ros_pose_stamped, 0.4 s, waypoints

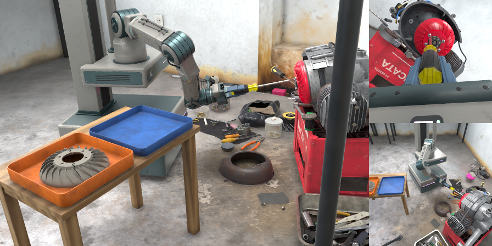R 556 -4 369, 98 12 18, -6 -65 76, 31. Base. Camera 746 -1589 952, -25 87 -42, 97 25 -6
pose: {position: {x: 0.5558, y: -0.0039, z: 0.3693}, orientation: {x: 0.560, y: 0.308, z: 0.714, w: 0.285}}
gripper: {position: 0.0308}
base: {forward: 0.0000, left: 0.0000, turn_left: 0.000}

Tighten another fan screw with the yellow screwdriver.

pose: {position: {x: 0.5564, y: -0.0016, z: 0.3678}, orientation: {x: 0.555, y: 0.316, z: 0.711, w: 0.293}}
gripper: {position: 0.0211}
